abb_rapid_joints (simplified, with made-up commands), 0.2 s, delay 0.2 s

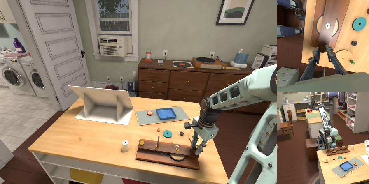R joints 54 27 33 116 -21 43 -113, 412 -186 88, 0 1 -100, 96 27 0, 25. Torso joints 384. Base. Camera 10 130 684, 85 -4 -52, -4 -100 0
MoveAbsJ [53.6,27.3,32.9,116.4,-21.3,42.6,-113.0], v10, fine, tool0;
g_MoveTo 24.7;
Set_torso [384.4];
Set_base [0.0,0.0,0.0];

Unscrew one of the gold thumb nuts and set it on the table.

MoveAbsJ [54.1,26.0,33.7,116.1,-20.0,44.0,-113.2], v50, fine, tool0;
g_MoveTo 14.0;
